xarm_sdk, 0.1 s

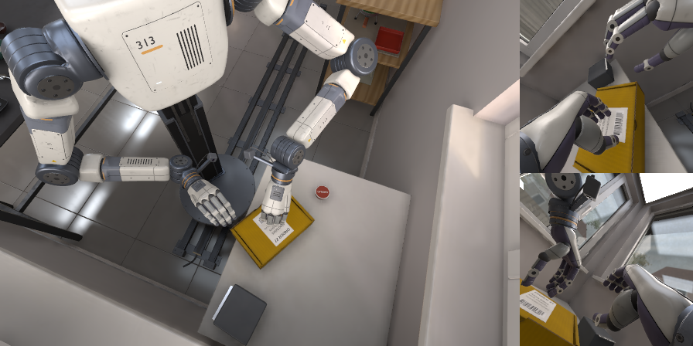R 396 -76 173, 90 9 -43, 42 11 90, 55, tips 15 12 125, 21 82 125, 4 82 126, -12 83 122, -27 85 109. L 438 43 120, 2 -3 -100, -65 76 -3, 40, tips 16 -20 125, 22 -73 126, 4 -78 127, -13 -74 122, -29 -77 111. Base. Camera 609 -113 923, -33 23 -91, 57 82 0
right.set_servo_cartesian([396.1, -75.7, 172.6, 115.2, 3.4, 97.2])
right.set_gripper_position(486)
right.move_thumb(14.9, 12.0, 124.6)
right.move_index(21.0, 81.9, 125.5)
right.move_middle(3.5, 81.8, 125.8)
right.move_ring(-12.2, 82.6, 122.0)
right.move_little(-27.4, 84.6, 109.3)
left.set_servo_cartesian([437.7, 43.1, 120.4, -178.0, 0.0, -139.7])
left.set_gripper_position(358)
left.move_thumb(15.6, -20.0, 125.4)
left.move_index(21.8, -73.3, 126.2)
left.move_middle(3.5, -77.5, 126.9)
left.move_ring(-13.3, -74.0, 122.3)
left.move_little(-29.0, -77.2, 110.7)
base.move(0.0, 0.0, 0.0)

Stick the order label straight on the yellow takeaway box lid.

right.set_servo_cartesian([395.9, -75.3, 172.6, 115.2, 3.5, 97.2])
right.set_gripper_position(484)
right.move_thumb(15.0, 12.1, 124.6)
right.move_index(21.0, 82.0, 125.4)
right.move_middle(3.6, 81.3, 125.7)
right.move_ring(-12.2, 82.8, 122.0)
right.move_little(-27.3, 84.7, 109.3)
left.set_servo_cartesian([436.7, 81.0, 141.5, -178.1, -0.1, -139.7])
left.set_gripper_position(485)
left.move_thumb(15.5, -12.7, 124.8)
left.move_index(20.6, -82.2, 125.6)
left.move_middle(4.0, -81.7, 125.7)
left.move_ring(-12.7, -81.4, 121.8)
left.move_little(-27.3, -83.9, 109.0)
base.move(-0.1, 0.2, 0.0)
